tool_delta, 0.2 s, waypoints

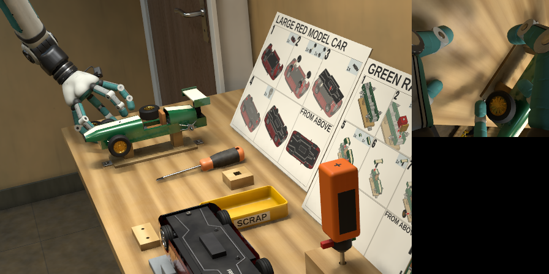R -295 576 1566, 60 77 -19, 12 -33 -94, 106, tips 0 -60 146, 57 -19 146, 36 50 147, -36 50 147, -59 -19 147. Base. Camera 628, -4 38 92, 99 11 0

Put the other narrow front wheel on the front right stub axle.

R524497507507502502501t500500500i500500500m500500500r500499500l499499500 B500500500
